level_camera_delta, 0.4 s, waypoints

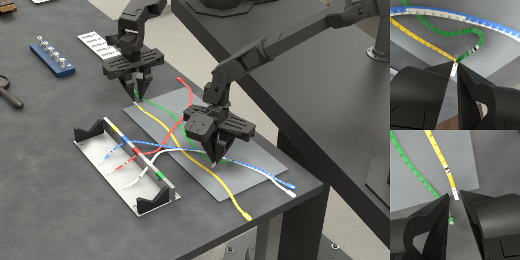R -140 825 1278, 0 100 1, -85 1 -53, 16. L 50 814 1013, -6 99 -10, 87 0 -49, 6. Camera 859, 0 59 81, 100 -1 0

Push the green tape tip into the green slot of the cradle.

R500500500499499501501 L446506495491546508499
